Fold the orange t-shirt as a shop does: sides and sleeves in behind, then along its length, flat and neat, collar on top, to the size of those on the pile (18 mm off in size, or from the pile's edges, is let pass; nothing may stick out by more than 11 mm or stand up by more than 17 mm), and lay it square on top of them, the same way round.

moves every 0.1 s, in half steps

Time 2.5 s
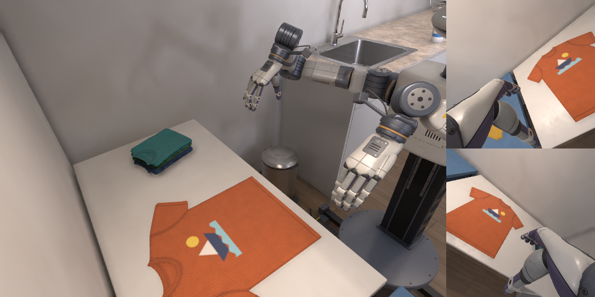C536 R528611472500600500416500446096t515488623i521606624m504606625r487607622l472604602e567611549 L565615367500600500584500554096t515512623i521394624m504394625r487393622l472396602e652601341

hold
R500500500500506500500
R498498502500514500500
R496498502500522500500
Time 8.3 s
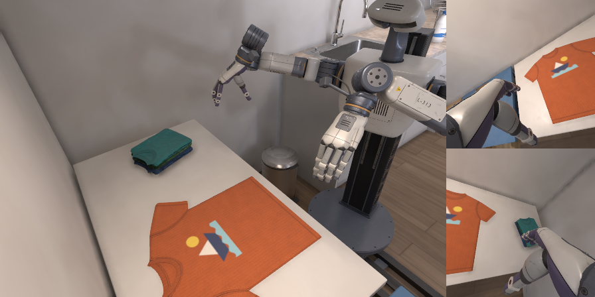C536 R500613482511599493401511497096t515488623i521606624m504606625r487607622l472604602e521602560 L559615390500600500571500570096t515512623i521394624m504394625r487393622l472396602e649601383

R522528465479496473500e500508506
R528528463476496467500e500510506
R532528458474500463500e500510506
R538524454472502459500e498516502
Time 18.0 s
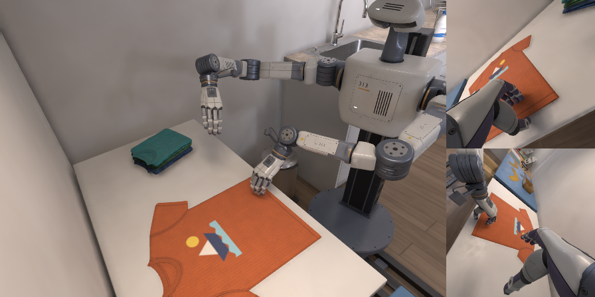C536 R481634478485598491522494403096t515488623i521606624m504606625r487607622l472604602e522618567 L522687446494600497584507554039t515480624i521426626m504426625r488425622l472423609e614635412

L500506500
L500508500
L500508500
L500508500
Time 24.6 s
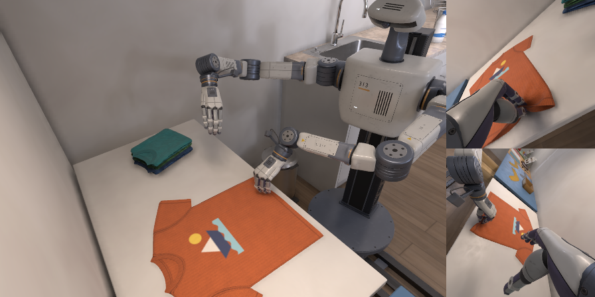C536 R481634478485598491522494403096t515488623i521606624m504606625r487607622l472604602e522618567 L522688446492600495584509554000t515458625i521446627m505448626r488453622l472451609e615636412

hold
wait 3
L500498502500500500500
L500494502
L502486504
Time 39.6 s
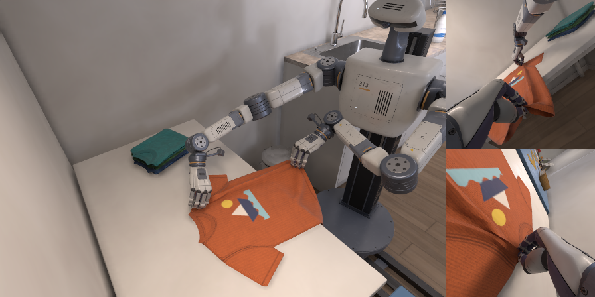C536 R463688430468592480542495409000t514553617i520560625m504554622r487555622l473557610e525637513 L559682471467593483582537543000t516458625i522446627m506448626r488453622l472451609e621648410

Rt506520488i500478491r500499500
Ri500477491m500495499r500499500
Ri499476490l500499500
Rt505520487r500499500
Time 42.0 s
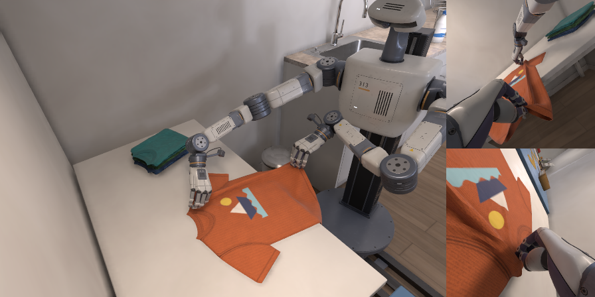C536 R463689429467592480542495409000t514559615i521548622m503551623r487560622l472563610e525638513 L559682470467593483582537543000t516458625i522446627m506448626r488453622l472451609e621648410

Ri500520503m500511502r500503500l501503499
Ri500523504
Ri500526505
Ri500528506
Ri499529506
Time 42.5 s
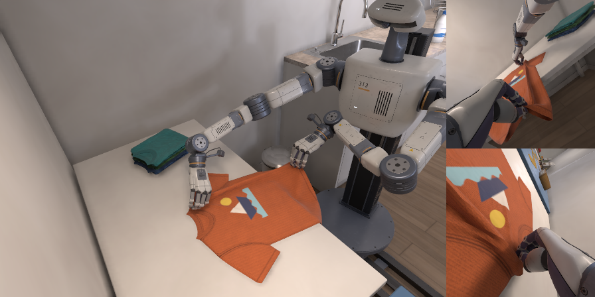C536 R462689430467592480542495409000t514560614i521551620m503554622r487563622l473565609e525638513 L559682471467593483582537543000t516458625i522446627m506448626r488453622l472451609e621648410

Ri499532507
Ri498534507
Ri498535506
Ri498537506
Rt501472511i498538505
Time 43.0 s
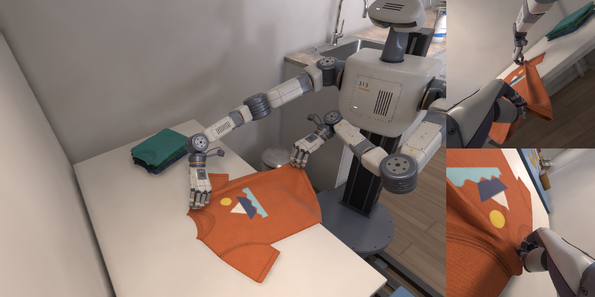C536 R462689430467592480542495409000t513560614i521554622m503554622r487563622l473565609e525637513 L559682471467593483582537543000t516458625i522446627m506448626r488453622l472451609e621648410

Ri497540505
Rt501474510i497532502
Rt501497501i499511499m501500500r500509500l500509500
Rt503516495i502502499m501495499r500510500
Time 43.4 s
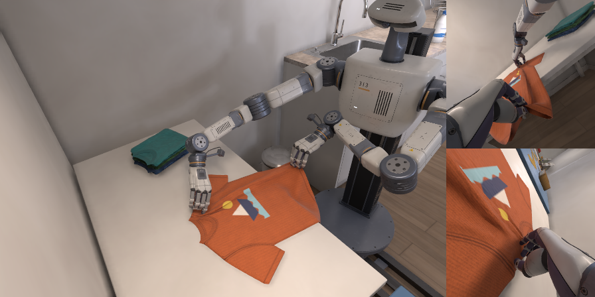C536 R462689430467592480542495409023t514537623i518589627m504561625r487567622l473570609e525637513 L559682471467593483582537543000t516458625i522446627m506448626r488453622l472451609e621648410

Rt505530486i502488499m501491496
Rt506534481i502480499m500490496
Rt503522486
Rt500502499m500500499
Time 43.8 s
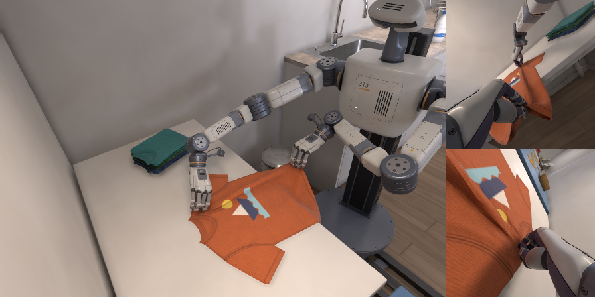C536 R463688429467592479542495409000t520570607i519576626m504551621r487572622l473574609e525638513 L559682470467593483582537543000t516458625i522446627m506448626r488453622l472451609e621648410

Rt497475513i501492499m500510503r500498500l500498500
Rt496460516m500517504r500497500l500497500
Rt497462513i501494499r500497500
Rt498476506i501494500m500508502
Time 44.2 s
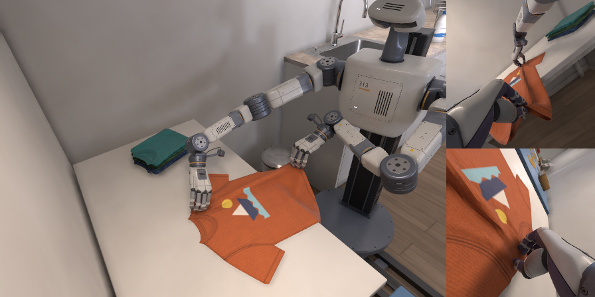C536 R463688429468592479542495409020t515533623i519571625m504567625r487570622l473571609e525638513 L559682470467593483582537543000t516458625i522446627m506448626r488453622l472451609e621648410

Rt499488502i502494500
Rt500491501
Rt500489501i502501499m500503500r500503500l500503500
Rt500490501
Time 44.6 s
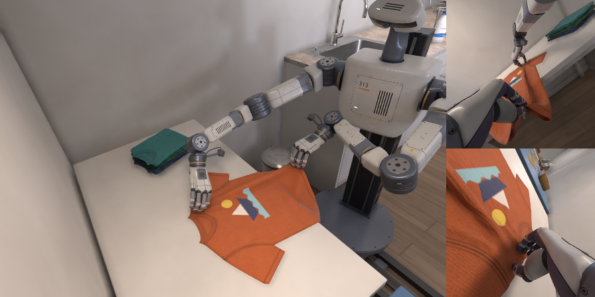C536 R463688429467592480542495409028t514525624i521567625m504569625r487571622l473573609e525637513 L559682471467593483582537543000t516458625i522446627m506448626r488453622l472451609e621648410

Rt500491501i501503500m500503500
Rt501491501i501504501
Rt502489501i501508501m500504500r500503500l500503500
Rt502489501i501509501m500503500
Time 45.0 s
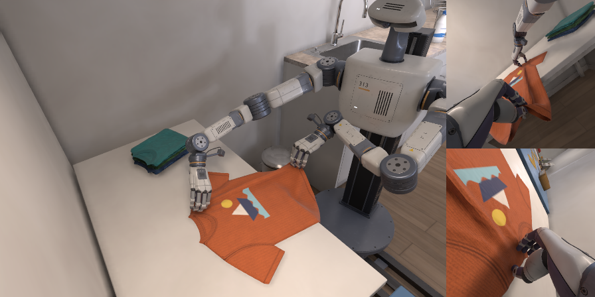C536 R462688429467592480542495409035t514521624i522568625m504573626r487574622l473575609e525637513 L559682471467593483582537543000t516458625i522446627m506448626r488453622l472451609e621648410

Rt502490500i500510501
Rt502490500i500510501
Rt503491500i500510501
Ri500510501
hold
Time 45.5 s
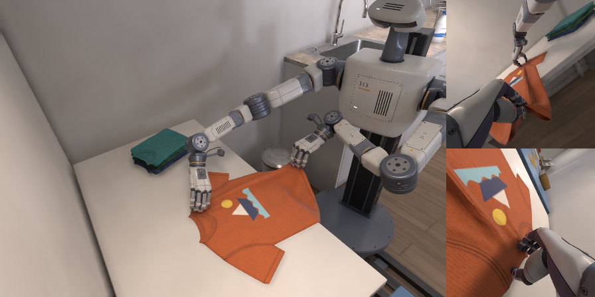C536 R462688430467592480542495409040t514518624i521572625m504574626r487575622l473577609e525637513 L559682471467593483582537543000t516458625i522446627m506448626r488453622l472451609e621648410

R500504502t503494501i500510501
R502498502t504491501i501513501m500503500r500503500l500503500
R504492502i501513501
R504488502t503490500i501511499m500506500r500506500l500506500
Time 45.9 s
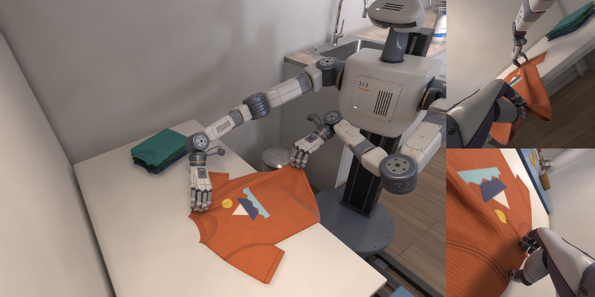C536 R463687430467592481542496409055t517510625i522584626m504577626r487577622l473579609e524637515 L559682470467593483582537543000t516458625i522446627m506448626r488453622l472451609e621648410

R502488502t501493500i500508499
R500492502t498498500i499501500m500506500r500506500l500506500
R500496500t497502500i499496501
Rt498506500i499496501m500497500r500497500l500496500
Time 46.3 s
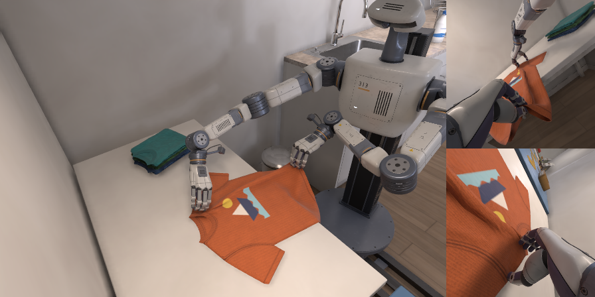C536 R463686430467592480542496409062t516507625i521586626m504583626r487584622l473586609e524637516 L559682470467593483582537543000t516458625i522446627m506448626r488453622l472451609e621648410

Rt499514499i500493500m500493499
Rt500503500i500500499m500499500r500498500l500498500
Rt500498500i500500499m500505500r500504500l499505500
hold
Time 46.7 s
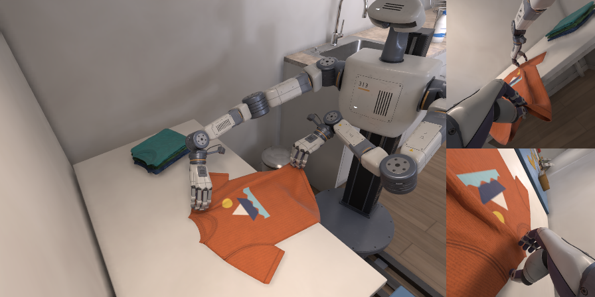C536 R463686430467592480542496409056t515512625i521584625m504582625r487582622l472584609e524637516 L559682470467593483582537543000t516458625i522446627m506448626r488453622l472451609e621648410

hold
Rl500501500
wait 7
R502500500500500498500
R504502502502500496500
R506504504502500494500
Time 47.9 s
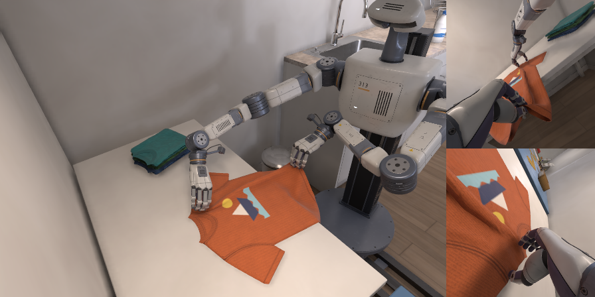C536 R464686430469593481542495409059t515510625i521584625m504584625r487584622l472586609e524637516 L559682470467593483582537543000t516458625i522446627m506448626r488453622l472451609e621648410

R508506504502500494500
R508508504502500492500
R508508504502500492500
R506506502502500494500
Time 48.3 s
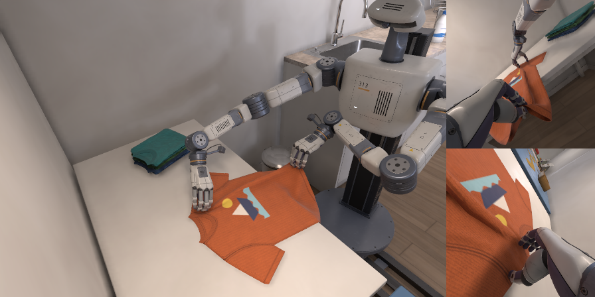C536 R465688431473595482542494409059t515510625i521584625m504584625r487584622l472586609e524637515 L559682470467593483582537543000t516458625i522446627m506448626r488453622l472451609e621648410

R504506500
R502508500
R500510500
R500500500t501500500
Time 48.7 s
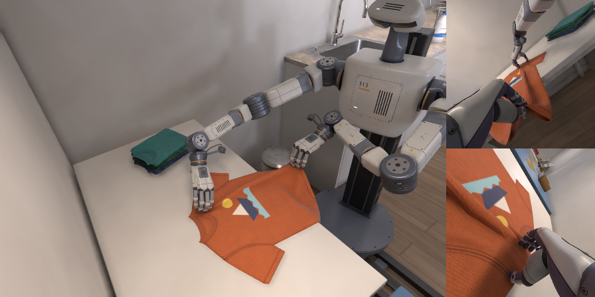C536 R466688431474595482542494409059t514510624i521584625m504584625r487584622l472586609e524637514 L559682471467593483582537543000t516458625i522446627m506448626r488453622l472451609e621648410

Rt502500500
hold
hold
hold
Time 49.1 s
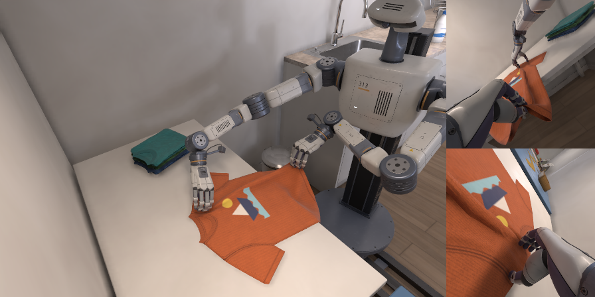C536 R466688431474595483542495409059t515510624i521584625m504584625r487584622l472586609e524637515 L559682471467593483582537543000t516458625i522446627m506448626r488453622l472451609e621648410

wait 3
R500504500t502500500
R500506500
R500508500
hold
hold
R500510500
hold
Rt502502500i500499500r500495500l500494500
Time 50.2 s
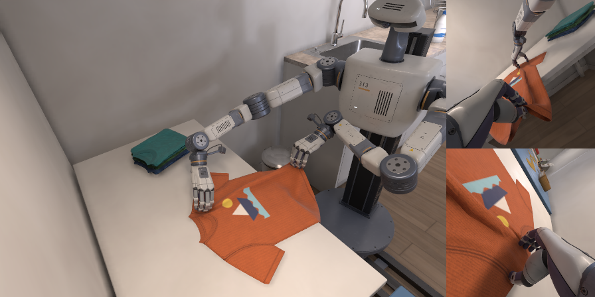C536 R466688431474595483542495409060t514509624i521584625m504584625r487584622l472586609e525637514 L559682471467593483582537543000t516458625i522446627m506448626r488453622l472451609e621648410

R498510502t502513499i500493500m500497499r500494500
Rt502524497i500487499m500494499
Rt504538491i500480497m500489498r500497500l500498500
R500510498498498498500t505537489i500479496m500487498r500495500l500495500
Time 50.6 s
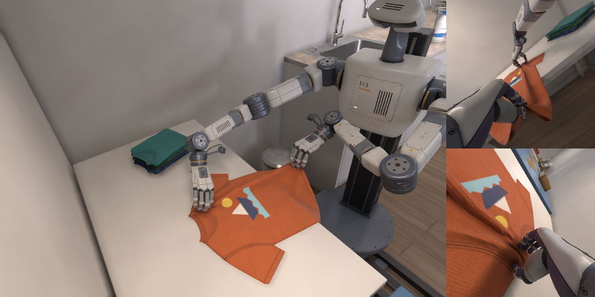C536 R466689431474595483542495409029t515531621i521572624m504578624r487578622l472580609e525638515 L559682471467593483582537543000t516458625i522446627m506448626r488453622l472451609e621648410

Rt503520494i500486498m500489499r500492500l500492500
R498506502t500503500i500494500m500493500r500492500l500492500
R498506504500500500500t499493504i500500501m500499501r500497500l500497500
Rt498482506i500506501m500504501r500501500l500502500
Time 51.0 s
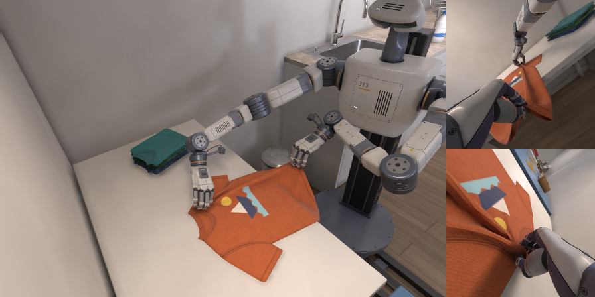C536 R466689431475595481542493410005t517545618i521563623m504567624r487570622l472572609e525638514 L559682471467593483582537543000t516458625i522446627m506448626r488453622l472451609e621648410

R498508502500500500500t498476507i500510502m500506502r500504500l500504500
R498508502t499480504i501511502m500505501
R498508502500500500500t500483503i501509502m500503501
Rt501485502
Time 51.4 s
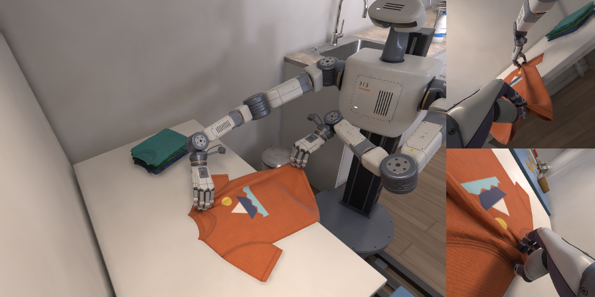C536 R466688431475595480542493410032t514527623i521574625m504573625r487574622l472576609e525638514 L559682471467593483582537543000t516458625i522446627m506448626r488453622l472451609e621648410

Rt502487501i500503500
Rt503488501i500500499
R496512504t503490501i500498500
Rt504491501
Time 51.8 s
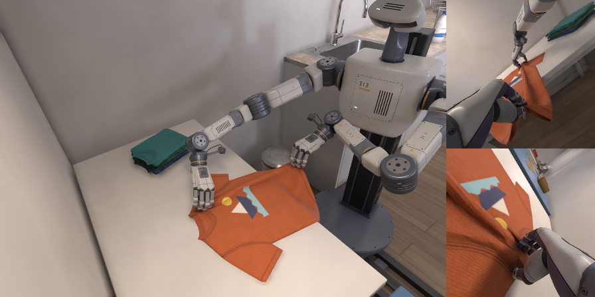C536 R466688431475595480543493410040t513519624i521575626m504574625r487574622l472576609e525638514 L559682471467593483582537543000t516458625i522446627m506448626r488453622l472451609e621648410

Rt503499501i500499500m500499500r500495500l500496500
Rt503509499i500496499m500497499l500495500
Rt503516498i499494499m500495499
hold
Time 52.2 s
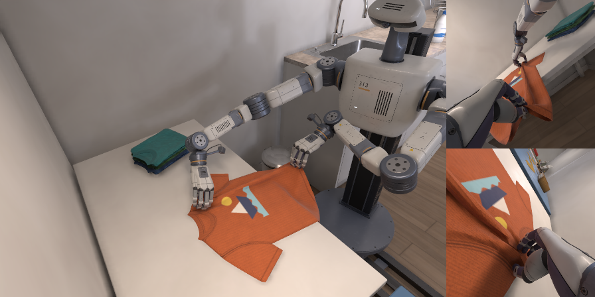C536 R466688432475595481542493410027t513528623i521570625m504570625r487569622l472571609e525638515 L559682471467593483582537543000t516458625i522446627m506448626r488453622l472451609e621648410

Rt503508499m500497500r500498500l500498500
Rt502501500m500498500r500496500l500496500
Rt502497501i501499500r500496500l500496500
Rt501496501r500497500l500497500
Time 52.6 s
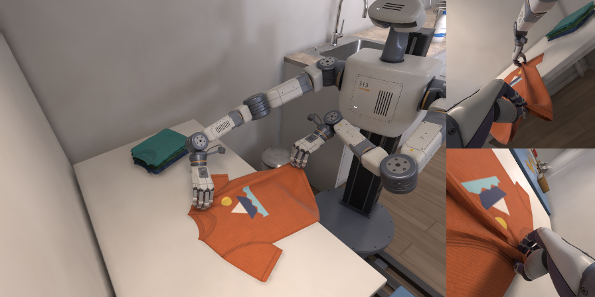C536 R466689431475595480542492410021t514532622i521569625m504567625r487565622l472567609e525638515 L559682471467593483582537543000t516458625i522446627m506448626r488453622l472451609e621648410

R498508502498500498500t501495502i501500501l500498500
R498510502496498496500r500499500
R498510502494498496500
R498510502m500499501r500498500l500499500
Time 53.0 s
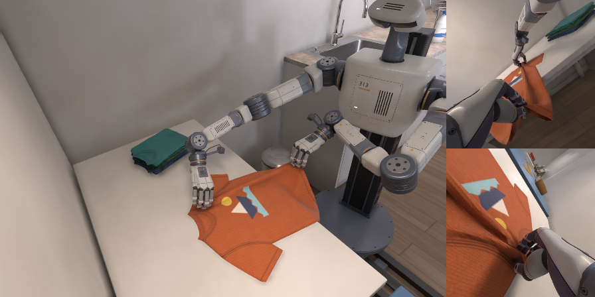C536 R466688431477594477543488410022t513531623i521569626m504567625r487564622l472566609e525638514 L559681471467593483582537543000t516458625i522446627m506448626r488453622l472451609e621648410

R496510502l500498500
Rm500498500
R498508502m500499500l500500499
R498508502498498498500t501494501i500501500m500502500r500504500l500504500
Rt501494501m500503500r500506500l500507500
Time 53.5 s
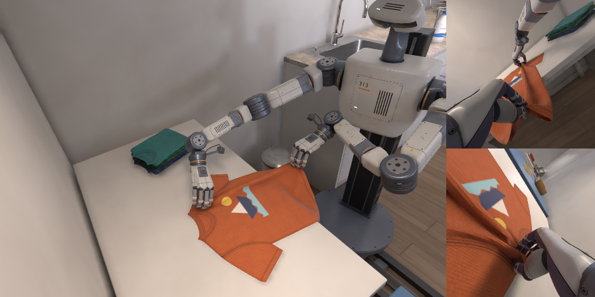C536 R466688431477594476543488411021t514531623i521569626m504566625r487563622l472565609e525639515 L559682471467593483582537543000t516458625i522446627m506448626r488453622l472451609e621648410

R496508502496498498500t501493501m500503500r500507500l500507500
Rt502495502i500498500m500499500r500502500l500502500
R496510504496500498500t502494502m500499500
R498510504496500498500t502502500i500496499r500494500l500494500
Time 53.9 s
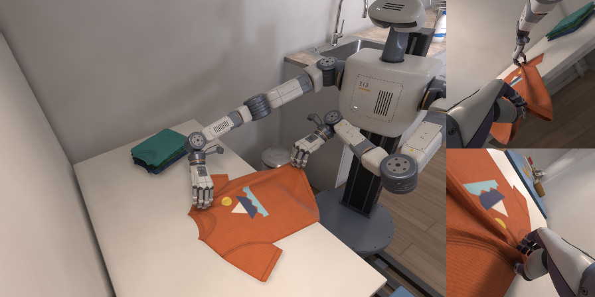C536 R466688431478594473544485412023t514530623i521568626m504568625r487568622l472571609e525639514 L559682471467593483582537543000t516458625i522446627m506448626r488453622l472451609e621648410

R496510504t503518495i499488497m500494498r500494500l500493500
R496510502498498498500t505531487i499482494m500490497
R500506500496498496500t506533484i499481493m500489496r500497500
R500502500t504523488r500497500l500497500
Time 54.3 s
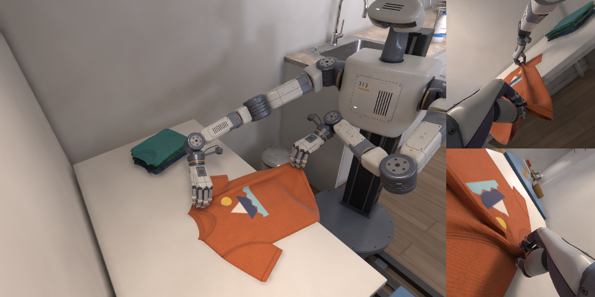C536 R466689431480594471545482412002t516544620i521560623m504561623r487562622l472564609e525639514 L559682470467593483582537543000t516458625i522446627m506448626r488453622l472451609e621648410

Rt503518492i500487496m501494499r500497500
Rt502513495i500490497m501496499r500497500l500497500
Rt501507498i500492498m500496500r500497500l500497500
Rt500503500i499494499m500497500r500497500l500497500
Rt500500501i499496500m500498500
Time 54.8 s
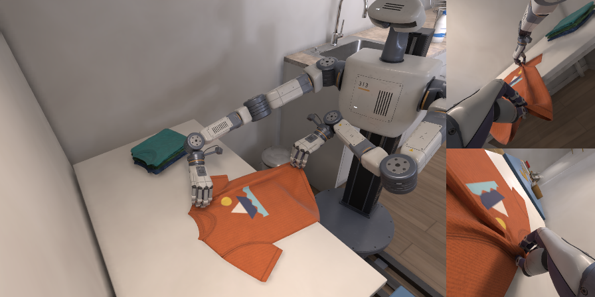C536 R466689431480593470545481412002t516543621i521560625m504561625r487557622l472559609e525639514 L559682471467593483582537543000t516458625i522446627m506448626r488453622l472451609e621648410

Rt500502500i500494499m500497500r500498500l500498500
R498504500500500500500t502515494i500487496m500493498
Rt504528484i499480491m500489495r500498500l500498500
Rt504531482i499478491m501489495
Ri499478490m501489495
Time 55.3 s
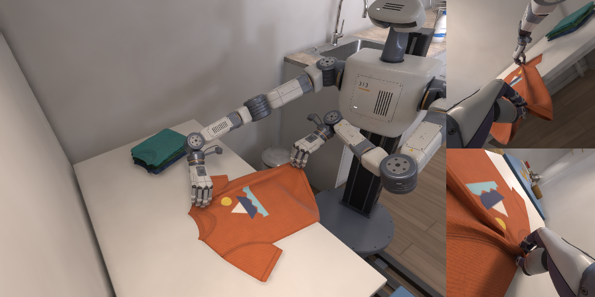C536 R466689431480593470545481413001t516543622i523560625m504559625r487555622l472557609e525639513 L559682471467593483582537543000t516458625i522446627m506448626r488453622l472451609e621648410

R500504502r500499500l500499500
R500506502i490483492m500489495r500498500l500498500
Ri490484493
Rt505525485i493482492
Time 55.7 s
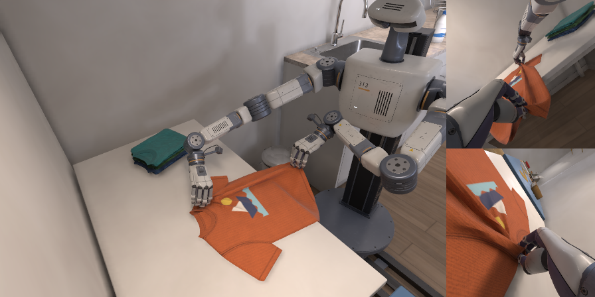C536 R466689431481593470545481413000t512550619i522558625m502559625r487553622l472555609e525639514 L559682471467593483582537543000t516458625i522446627m506448626r488453622l472451609e621648410

Rt507519490i498482493m502490496
Rr500499500l500499500
Rt506522487i494481492m502488495
R498502500t508526484i496478490m502487494
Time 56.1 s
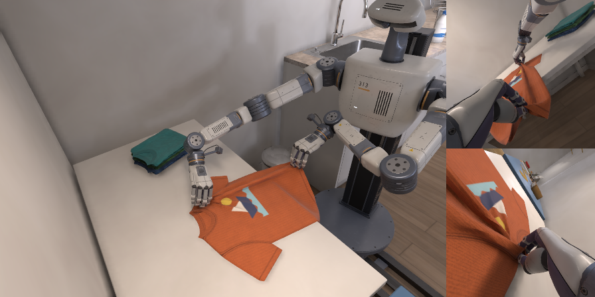C536 R466688431481593470545481413000t513550619i524557625m503559626r487552622l472554609e525639514 L559682471467593483582537543000t516458625i522446627m506448626r488453622l472451609e621648410

Rr500499499
Rm501486494l500499500
R500498502r500499500 L500498500
R502490500502500500500 L500492500
R502482500504500500500t507524486i495480491m502487494 L500486500
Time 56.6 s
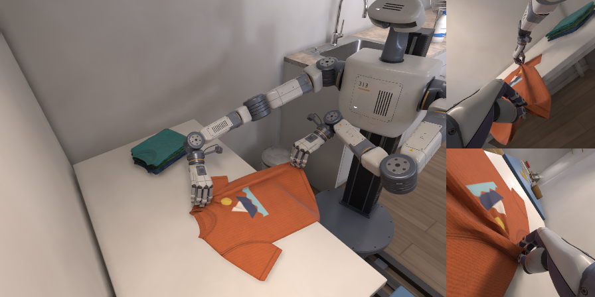C536 R466688431481594471545482412000t513550620i525556625m502558626r487551622l472553609e525639514 L559681470467593483582537543000t516458625i522446627m506448626r488453622l472451609e621647410

R502472498504500500500t505518491i495484493m502489495r500499500 L500482500
R502466498504502500500t505510496i497487495m502492496 L502480500
R502464498506502500500t507508498i501488496 L500478502e500504502
R504464500506500500500m502491496l500499500 L500478502e500508506
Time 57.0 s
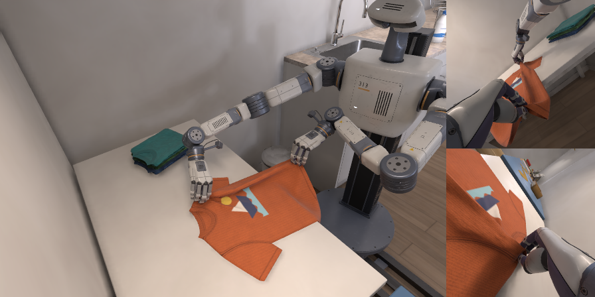C536 R466682431480595474544485411000t511549620i522558626m502560627r487550622l473553609e524636515 L559677471467593483582537543000t516458625i522446627m506448626r488453622l472451609e621647410

R504464498506500500500 L502478500e502510504
R502464498506502500500 L502478500e500506502
R502466498 L500480500
R502470500504500500500i498487495 L500482500
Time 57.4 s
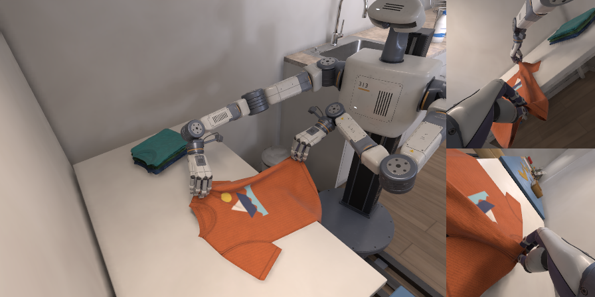C536 R467674431480595478543488411000t511550620i523558626m503560627r487550622l473552609e523633516 L559673471467593483582537543000t516458625i522446627m506448626r488453622l472451609e621648411

R502476502504500500500 L500484500
R502484500 L500490500
L500496500
hold
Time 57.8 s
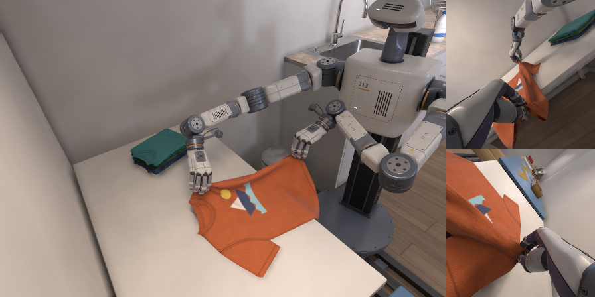C536 R467671431480596479543490410000t511550621i523558626m503560627r487550622l473552609e523631516 L559670471467593483582537543000t516458625i522446627m506448626r488453622l472451609e620647411

hold
hold
hold
hold
